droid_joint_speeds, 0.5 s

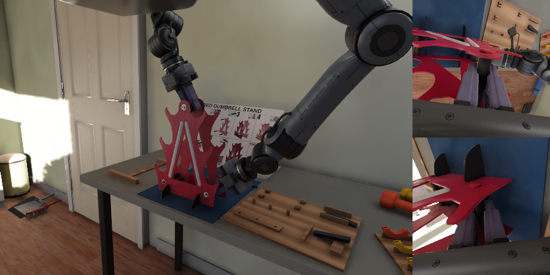R joints 42 43 -120 90 4 9 -60, 236 -94 50, 0 75 -66, 0 -66 -75, 15. L joints 90 17 -126 137 -39 -44 12, 242 -9 299, 19 -43 -88, -1 -90 43, 14. Torso joints 651. Base. Camera -415 -477 400, 82 52 -24, 54 -84 4

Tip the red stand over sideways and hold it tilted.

[0.21, 0.02, -0.01, 0.40, -0.33, -0.63, 0.14, 1.00, -0.30, 1.11, -0.24, 0.16, 0.97, 0.24, -1.61, 1.00, -0.002, 0.000, 0.000, 0.000]
